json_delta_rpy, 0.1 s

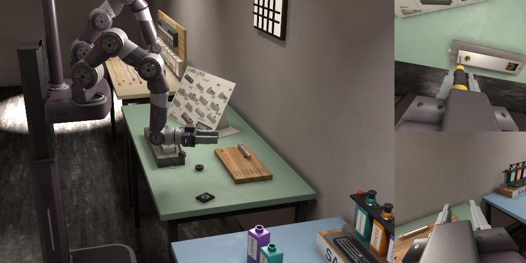R 515 -358 214, 94 -34 1, -34 -94 1, 46. L 384 195 233, -1 0 -100, 2 -100 0, 31. Base. Camera 19 -2016 938, 23 90 -38, 97 -25 0

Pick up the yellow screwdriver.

{"left": {"position": {"x": -0.5, "y": 0.1, "z": -1.0}, "rotation": {"roll": 0.0, "pitch": 0.0, "yaw": -3.0}, "grip": 0.22}}
